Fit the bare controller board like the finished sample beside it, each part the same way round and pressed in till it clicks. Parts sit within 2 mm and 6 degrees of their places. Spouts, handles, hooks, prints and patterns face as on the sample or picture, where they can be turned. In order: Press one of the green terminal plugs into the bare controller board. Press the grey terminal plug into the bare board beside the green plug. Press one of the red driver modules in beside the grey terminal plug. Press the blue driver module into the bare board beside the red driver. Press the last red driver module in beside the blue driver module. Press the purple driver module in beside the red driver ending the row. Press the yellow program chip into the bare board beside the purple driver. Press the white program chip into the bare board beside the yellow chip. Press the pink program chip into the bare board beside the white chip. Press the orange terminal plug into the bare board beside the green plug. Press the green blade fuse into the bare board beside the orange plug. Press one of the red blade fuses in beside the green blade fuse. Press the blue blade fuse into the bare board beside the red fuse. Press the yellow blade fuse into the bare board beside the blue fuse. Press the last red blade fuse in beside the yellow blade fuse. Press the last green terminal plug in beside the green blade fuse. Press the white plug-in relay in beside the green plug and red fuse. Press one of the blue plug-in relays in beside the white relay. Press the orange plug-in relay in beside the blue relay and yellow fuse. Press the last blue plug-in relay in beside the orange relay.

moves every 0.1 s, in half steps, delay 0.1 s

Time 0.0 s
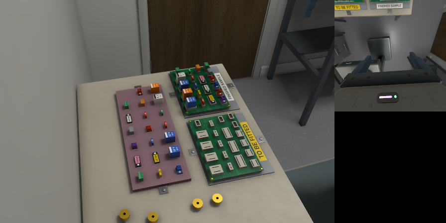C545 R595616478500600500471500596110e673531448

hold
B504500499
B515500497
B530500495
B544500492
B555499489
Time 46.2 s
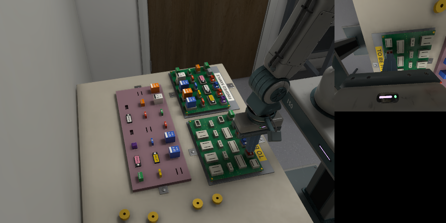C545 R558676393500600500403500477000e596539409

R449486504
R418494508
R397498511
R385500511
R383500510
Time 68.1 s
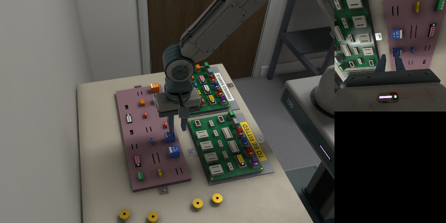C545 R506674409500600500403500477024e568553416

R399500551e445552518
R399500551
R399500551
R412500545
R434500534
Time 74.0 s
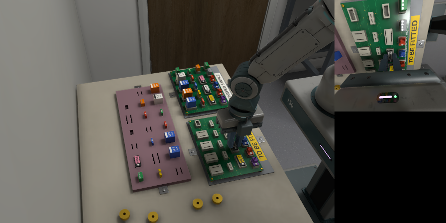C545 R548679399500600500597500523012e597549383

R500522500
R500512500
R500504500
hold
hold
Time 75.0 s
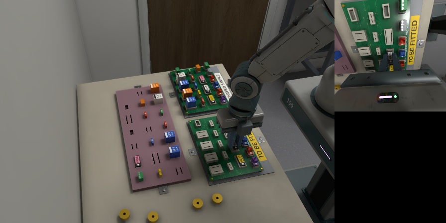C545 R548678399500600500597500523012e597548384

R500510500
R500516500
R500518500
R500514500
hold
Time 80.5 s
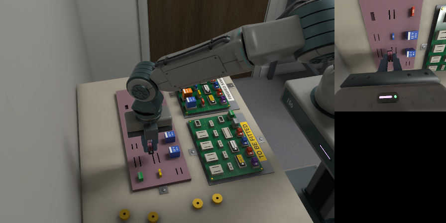C545 R492673391499600500597501523013e569573377

R613500543
R613500543
R613500543e558446519
R613500543
R611500543
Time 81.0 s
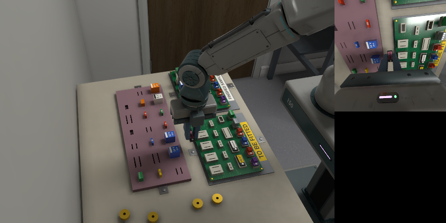C545 R521672402500600500597501523012e584556382

R607500543
R586500533
R561500523
R530500513
hold
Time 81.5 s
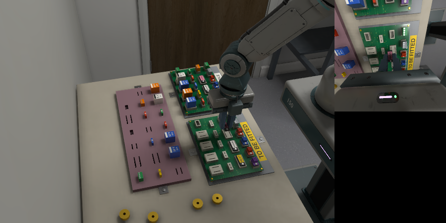C545 R544672411500600500597500523012e596545390

hold
hold
hold
hold
R500522500
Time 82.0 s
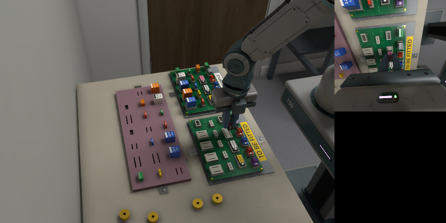C545 R545672411500600500597500523012e596545391

R500540498
R500540500
R498524500
R500524500
R500532500
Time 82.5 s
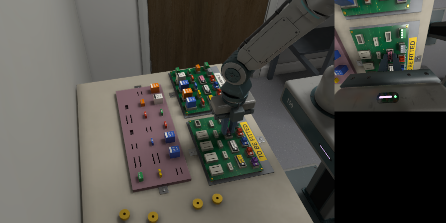C545 R545679411500600500597500523012e591548389

R500522500
R500514500500500500500
R500506500
R500500500
R500498500
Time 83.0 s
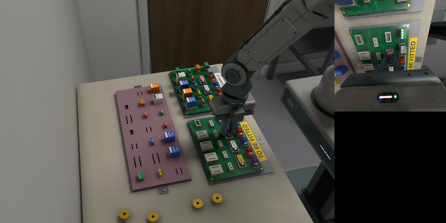C545 R545680411500600500597500523012e590548390

hold
hold
R500498500500500500510
R500498500500500500509
hold
hold
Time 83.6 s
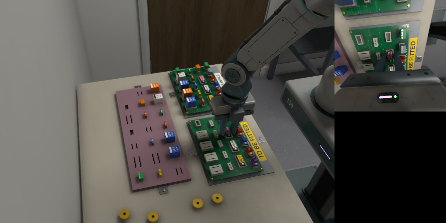C545 R545680411500600500597500523022e590548390

R500496500
R500480500e519494495
R496464501
R476466513
R452482525
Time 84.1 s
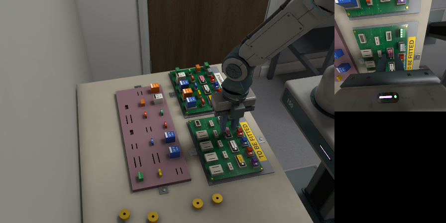C545 R545675411500600500597500523021e593547390

R423496539
R404500548
R393500552
R391500554
R393500554
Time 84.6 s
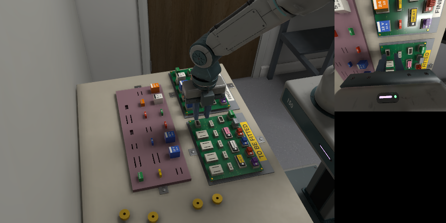C545 R523674422500600500597500523021e581553391

R393500554
R393500554
R393500552e429560528
R393500552
R397500551
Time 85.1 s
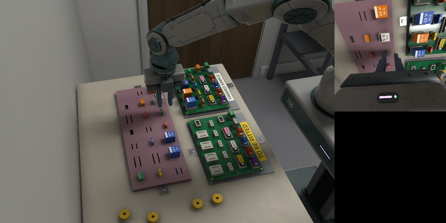C545 R496674435500600500597500523021e562566397

R417500542
R443500530
R470498514
R489500504
hold
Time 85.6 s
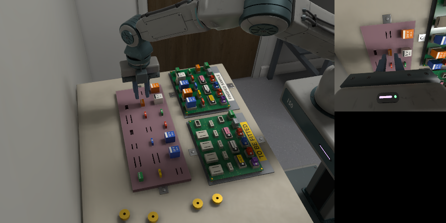C545 R480674443500600500597500523021e550578405

hold
hold
hold
R500520500
R500540500
R500546500
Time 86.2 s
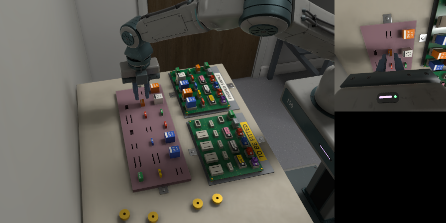C545 R481676443500600500597500523021e550578405

R500532502
hold
R500504500
hold
hold
R500502500500500500478
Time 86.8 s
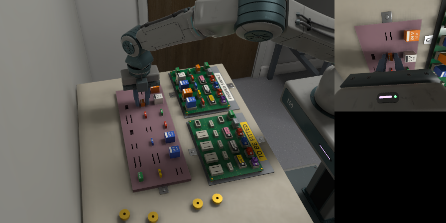C545 R480682443500600500597500523021e548581405

hold
hold
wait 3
R500482500
R502462500
R510446498
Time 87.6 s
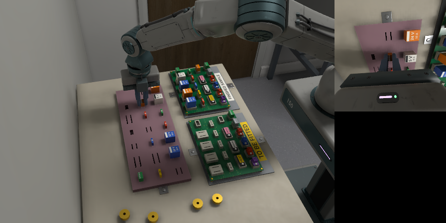C545 R481681443500600500597500523010e548581405

R528444492e529460482
R555454482
R581466474
R602482471
R610492468
